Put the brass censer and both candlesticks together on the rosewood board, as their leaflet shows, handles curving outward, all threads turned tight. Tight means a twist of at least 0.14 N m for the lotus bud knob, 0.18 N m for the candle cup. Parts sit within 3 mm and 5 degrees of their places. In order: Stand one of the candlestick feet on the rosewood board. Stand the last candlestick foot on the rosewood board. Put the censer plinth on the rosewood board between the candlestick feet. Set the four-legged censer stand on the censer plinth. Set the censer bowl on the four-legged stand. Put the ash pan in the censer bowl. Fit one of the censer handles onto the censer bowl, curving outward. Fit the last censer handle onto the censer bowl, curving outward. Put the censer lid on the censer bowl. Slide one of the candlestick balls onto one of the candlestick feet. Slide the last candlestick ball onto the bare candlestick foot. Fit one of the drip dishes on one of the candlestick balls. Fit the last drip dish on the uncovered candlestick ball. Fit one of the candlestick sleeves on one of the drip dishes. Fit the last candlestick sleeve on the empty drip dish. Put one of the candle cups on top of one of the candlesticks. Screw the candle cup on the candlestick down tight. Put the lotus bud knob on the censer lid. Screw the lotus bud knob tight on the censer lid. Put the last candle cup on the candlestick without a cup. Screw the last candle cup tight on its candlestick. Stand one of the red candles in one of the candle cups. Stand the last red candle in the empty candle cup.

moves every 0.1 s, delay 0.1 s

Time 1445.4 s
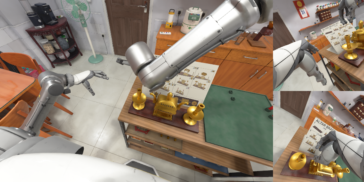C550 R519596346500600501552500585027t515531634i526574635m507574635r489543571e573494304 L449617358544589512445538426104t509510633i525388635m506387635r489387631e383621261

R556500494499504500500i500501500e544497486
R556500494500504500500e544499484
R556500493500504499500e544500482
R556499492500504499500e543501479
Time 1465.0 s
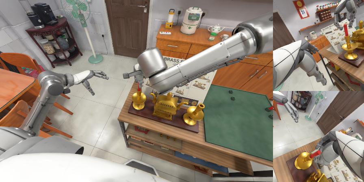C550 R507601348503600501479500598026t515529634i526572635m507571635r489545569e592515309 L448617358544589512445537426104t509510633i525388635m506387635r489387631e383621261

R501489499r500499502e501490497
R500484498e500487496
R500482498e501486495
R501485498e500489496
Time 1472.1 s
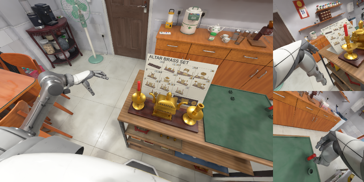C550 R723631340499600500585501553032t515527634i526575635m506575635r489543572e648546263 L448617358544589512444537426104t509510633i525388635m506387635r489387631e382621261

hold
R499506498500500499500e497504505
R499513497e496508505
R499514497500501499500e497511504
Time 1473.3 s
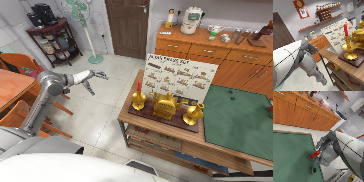C550 R723639339500600500585500552032t515527634i526575635m506575635r489543572e647551265 L448617358544589512444537426104t509510633i525388635m506387635r489387631e382621261

hold
Rt501504500i500498500m500498500
Rt501506500i500496500m500496500
hold
Rt501504500i500496500m500496500
Rt501503500i500496500m500496500
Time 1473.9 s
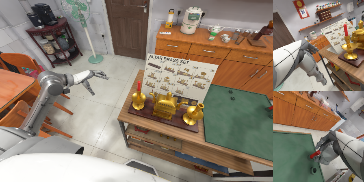C550 R723639339500600500585500552024t515532634i526572635m506572635r489543572e647551265 L448617358544589512444537426104t509510633i525388635m506387635r489387631e382621261

Rt501503500i500496500m500496500
Rt501503500i500496500m501496500
Rt501504500i500496500m501496500
Ri500496500m500496500
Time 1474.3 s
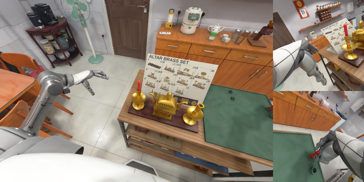C550 R723639339500600500585500552015t516535634i526567635m507567635r489543572e647551265 L448617358544589512444537426104t509510633i525388635m506387635r489387631e382621261

Rt501504500i500496500m500496500
Rt500499500i500496500m500501500
Ri500495500m500501500
Ri500497500
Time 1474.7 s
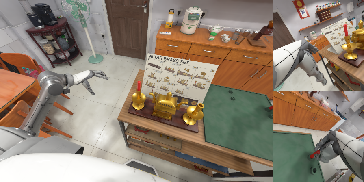C550 R723639339500600500585500552010t516537635i526562635m507564635r489543572e647551265 L448617358544589512444537426104t509510633i525388635m506387635r489387631e382621261

Rt501506498i499500499m500497499r500500499
Rt501509498i499499499m500496499r500500497
Rt501506499i499499499
Rt500505499i499497499r500500497
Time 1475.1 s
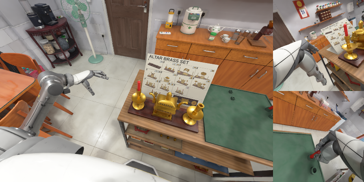C550 R723639339500600500585500552009t517538634i526561635m507565635r489543570e646551265 L448617358544589512444537426104t509510633i525388635m506387635r489387631e382621261

Rt500506498m499495498r500500497
Rt500507498r500500497
R499496498t500507498i500497499r500500497
R499493498t500507498r500501497
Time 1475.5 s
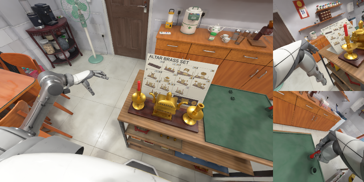C550 R723639339500600500585500552008t517539634i525561635m506564635r489543566e647551265 L448617358544589512444537426104t509510633i525388635m506387635r489387631e382621261

R498489499t500508498r500501497
R498485499t500508498i499497499r500501497
R498481499t500508498m500495498
R498481498t499508498r500501498
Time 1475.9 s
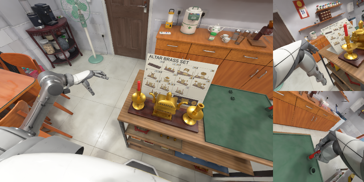C550 R723636339500600500585500552007t517539634i526560635m506564635r489545563e647548264 L448617358544589512444537426104t509510633i525388635m506387635r489387631e382621261

R498485498t499508498
R499489498t499508498r500501499
Rt499508497i499496499m500494498r500501499
R499497499t499509497
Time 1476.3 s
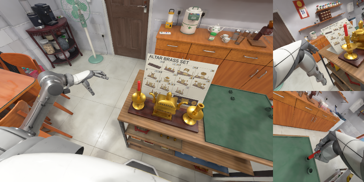C550 R723630339500600500585500552007t517539634i525561635m506564635r489546561e648544262 L448617358544589512444537426104t509510633i525388635m506387635r489387631e382621261

Rt499509497
Rt499509497
R498498499t499510497m500494497
Rt499510497
Rt498510497
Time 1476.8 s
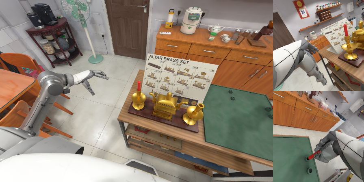C550 R723629339500600500585500552007t517539634i525560635m506564635r489546560e648544262 L448617358544589512444537426104t509510633i525388635m506387635r489387631e382621261

Rt498510497
R494497498500498500500t498510497
R484494497501496500500t498510497
R471489495501493500500t498510497
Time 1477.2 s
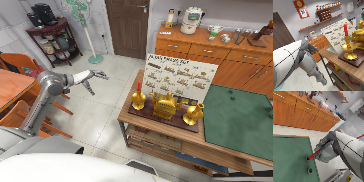C550 R722629339500600500585500553007t517539634i525560635m507564635r489546560e648543261 L448617358544589512444537426104t509510633i525388635m506387635r489387631e382621261

R457487493500490500500t498510497e508472472
R450485492500488500500t498510497e507473470
R446484491500487500500t498510497e506477468
R446484492501486501500t497510497e505483470
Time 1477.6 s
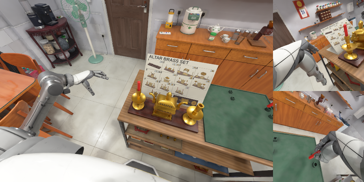C550 R704624337502600500575498566007t517539634i525560635m507564635r489546560e653530246 L448617358544589512444537426104t509510633i525388635m506387635r489387631e382621261

R446485492501486501500t497510497e503485473
R446485492500486501500t497510497i500497499
R446484492500486501500t497510497
R446485492499486501500t497510497
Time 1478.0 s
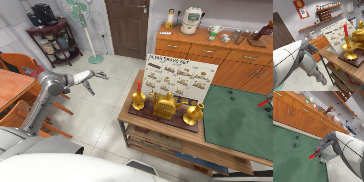C550 R684618334503600502563497578007t517539634i525560635m507564635r489546560e654525236 L448617358544589512444537426104t509510633i525388635m506387635r489387631e382621261

R446484492500486501500t497510497
R446484492500486501500t497510497
R446485492500486501500t497510497e498491491
R446484493500486501500t497510497
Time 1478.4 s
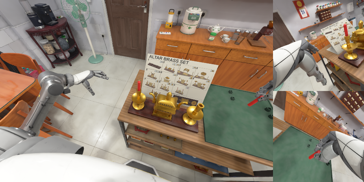C550 R662612332503600502546497589007t517539634i526560635m507564635r489546560e654522228 L448617358544589512444537426104t509510633i525388635m506387635r489387631e382621261

R446484493499486501500t496510497
R446484492499487500500t496510497
R447485492500487500500t496510497
R447485492500486500500t496510497
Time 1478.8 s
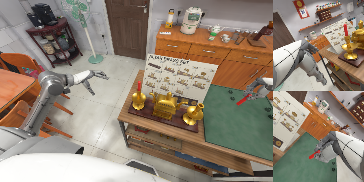C550 R640605329503600503528497596007t517539634i526560635m507564635r489546560e653519224 L448617358544589512444537426104t509510633i525388635m506387635r489387631e382621261

R446484492500486501500t496510496e497491505
R446484492500486501500t496510496i499498499
R447484493500486500500t496510496
R449485493500487500500t496510497
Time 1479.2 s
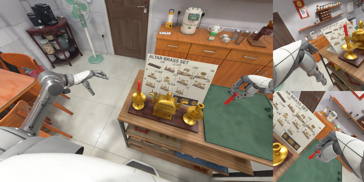C550 R617599326502600504508496600007t517539634i526560635m507564635r489546560e652516225 L448617358544589512444537426104t509510633i525388635m506387635r489387631e382621261

R454487493500488501500t496509497
R457488494500489501500t495509497e492480518
R464490495500491500500t495509497e482459524
R471491496500493500500t495510497e475449524
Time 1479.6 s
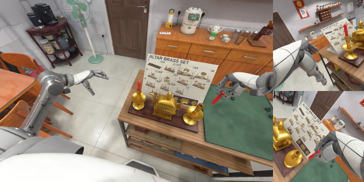C550 R597593324502600505490495599007t517539634i525560635m507564635r489546560e651512231 L448617358544589512444537426104t509510633i525388635m506387635r489387631e382621261

R476492496500493500500t495510497e476457520
R482498496499495500500t495509497e484475517
R488506496499497500500t495509497e493492515
R494508497t495510497e498501511
